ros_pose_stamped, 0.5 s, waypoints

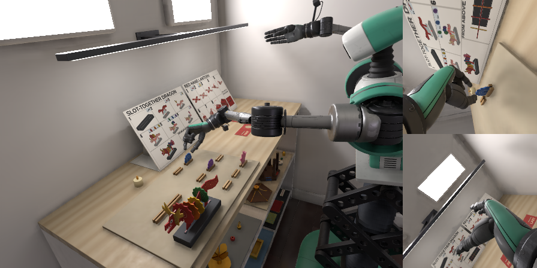R 469 -229 492, 82 56 -14, 56 -83 -2, 96, tips 15 -12 123, 21 106 124, 4 106 125, -13 107 122, -28 104 102. L 705 193 73, 10 75 -65, -99 3 -12, 11, tips 15 -28 125, 15 -66 125, 6 -44 74, -10 -40 66, -21 -39 60. Base. Camera 155 941 580, 49 -76 -43, -86 -50 -10
right_pose: {position: {x: 0.4689, y: -0.2286, z: 0.4919}, orientation: {x: -0.723, y: -0.214, z: -0.624, w: 0.202}}
right_gripper: {position: 0.0960}
right_thumb: {thumb_x: 0.0149, thumb_y: -0.0120, thumb_z: 0.1231}
right_index: {index_x: 0.0211, index_y: 0.1056, index_z: 0.1242}
right_middle: {middle_x: 0.0039, middle_y: 0.1063, middle_z: 0.1253}
right_ring: {ring_x: -0.0125, ring_y: 0.1067, ring_z: 0.1216}
right_little: {little_x: -0.0281, little_y: 0.1044, little_z: 0.1022}
left_pose: {position: {x: 0.7048, y: 0.1934, z: 0.0729}, orientation: {x: -0.651, y: 0.635, z: 0.248, w: 0.333}}
left_gripper: {position: 0.0113}
left_thumb: {thumb_x: 0.0149, thumb_y: -0.0282, thumb_z: 0.1246}
left_index: {index_x: 0.0150, index_y: -0.0655, index_z: 0.1251}
left_middle: {middle_x: 0.0063, middle_y: -0.0435, middle_z: 0.0742}
left_ring: {ring_x: -0.0098, ring_y: -0.0400, ring_z: 0.0658}
left_little: {little_x: -0.0211, little_y: -0.0390, little_z: 0.0596}
base: {forward: 0.0000, left: 0.0000, turn_left: 0.000}

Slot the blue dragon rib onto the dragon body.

right_pose: {position: {x: 0.4685, y: -0.2289, z: 0.4917}, orientation: {x: -0.724, y: -0.214, z: -0.624, w: 0.202}}
left_pose: {position: {x: 0.7048, y: 0.1952, z: 0.0643}, orientation: {x: -0.651, y: 0.635, z: 0.248, w: 0.334}}
left_gripper: {position: 0.0063}
left_thumb: {thumb_x: 0.0149, thumb_y: -0.0342, thumb_z: 0.1247}
left_index: {index_x: 0.0150, index_y: -0.0615, index_z: 0.1261}
left_middle: {middle_x: 0.0063, middle_y: -0.0437, middle_z: 0.0744}
left_ring: {ring_x: -0.0099, ring_y: -0.0399, ring_z: 0.0658}
left_little: {little_x: -0.0212, little_y: -0.0395, little_z: 0.0591}
base: {forward: 0.0000, left: -0.0003, turn_left: 0.000}
